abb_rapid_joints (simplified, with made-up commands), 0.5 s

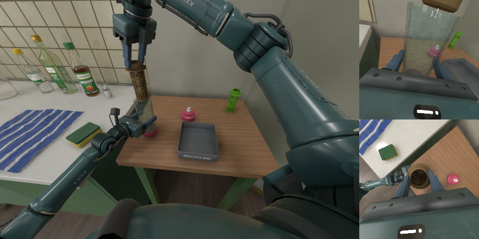R joints 109 20 -74 71 -87 94 18, 562 -53 350, 32 23 -92, 59 -81 0, 46. L joints 39 21 -51 94 -131 20 -5, 569 -55 110, 61 -78 -12, -79 -61 1, 72. Torso joints 493. Base. Head -22 41. Camera 108 -31 466, 70 -28 -66, -37 -93 0
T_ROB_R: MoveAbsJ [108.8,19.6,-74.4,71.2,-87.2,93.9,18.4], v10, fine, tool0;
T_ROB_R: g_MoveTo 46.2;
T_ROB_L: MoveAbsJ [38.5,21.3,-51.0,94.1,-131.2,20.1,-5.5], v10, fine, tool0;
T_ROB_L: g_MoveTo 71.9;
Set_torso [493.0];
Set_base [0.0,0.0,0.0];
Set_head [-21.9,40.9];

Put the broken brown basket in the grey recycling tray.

T_ROB_R: MoveAbsJ [109.6,36.0,-71.3,89.9,-83.9,98.4,26.4], v200, fine, tool0;
T_ROB_R: g_MoveTo 44.5;
T_ROB_L: MoveAbsJ [38.5,21.3,-51.0,94.2,-131.2,20.2,-5.5], v10, fine, tool0;
T_ROB_L: g_MoveTo 65.8;
Set_base [-0.1,-0.2,0.0];
